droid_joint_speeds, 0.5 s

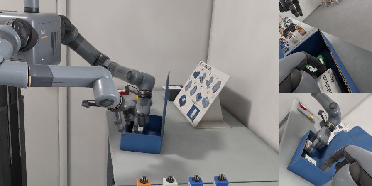R joints 21 76 -29 110 117 -48 -67, 529 -234 148, 21 22 -95, 17 95 26, 32, tips 16 13 123, 26 79 125, 6 44 75, -13 40 67. L joints 34 36 -47 96 71 -62 -38, 533 40 36, 1 1 -100, -12 99 0, 46, tips 17 -4 124, 27 -89 125, 6 -45 64, -14 -43 56. Torso joints 748. Base. Camera 757 -1373 600, -16 95 -27, 98 18 5

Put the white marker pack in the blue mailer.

[0.00, 0.00, 0.00, 0.00, 0.00, 0.00, 0.00, 0.67, 0.000, 0.000, 0.000, 0.000, 0.000, 0.000, 0.000, 0.000, 0.000, 0.000, 0.000, 0.000, -0.01, -0.02, -0.02, -0.05, 0.00, 0.02, -0.04, 0.68, 0.000, 0.000, 0.000, 0.000, 0.000, 0.000, 0.000, 0.000, 0.000, 0.000, 0.000, 0.000, 0.000, 0.000, 0.000, 0.000]
